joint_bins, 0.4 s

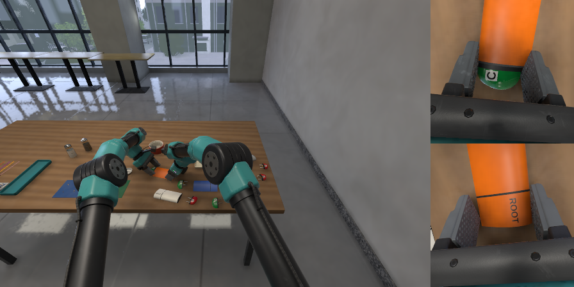R joints -26 72 61 14 32 120, 751 189 21, 18 54 -82, 96 -29 1, 59. L joints 9 69 40 15 81 60, 785 286 23, -12 -59 -79, -95 30 -8, 49. Camera 57 -5 716, 80 -4 -59, -5 -100 0

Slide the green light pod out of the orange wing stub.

128 129 127 128 128 128 133 130 131 120 127 134 128 105
